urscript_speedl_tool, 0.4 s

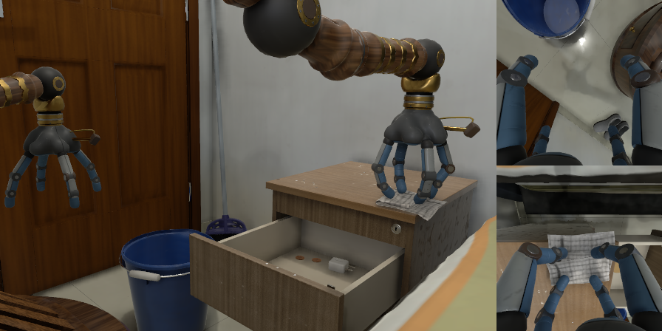R 362 223 856, 0 100 0, -100 0 -3, 68, tips 0 -44 179, 44 0 179, 0 44 179, -44 0 179. L -501 282 1014, 0 100 0, 72 0 -69, 195, tips 0 110 179, 110 0 179, 0 -110 179, -110 0 179. Camera 734, 0 20 98, 100 -1 0

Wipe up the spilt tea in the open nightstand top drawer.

speedl(in_tool([0.002, 0.002, 0.026, -0.01, 0.00, 0.00]), a=5) # right
rq_move(166) # right
set_thumb([0.000, 0.000, 0.000]) # right
set_index([0.000, 0.000, 0.000]) # right
set_middle([0.000, 0.000, 0.000]) # right
set_ring([0.000, 0.000, 0.000]) # right
speedl(in_tool([0.000, 0.000, 0.000, 0.00, 0.00, 0.00]), a=5) # left
rq_move(0) # left
set_thumb([0.000, 0.000, 0.000]) # left
set_index([0.000, 0.000, 0.000]) # left
set_middle([0.000, 0.000, 0.000]) # left
set_ring([0.000, 0.000, 0.000]) # left
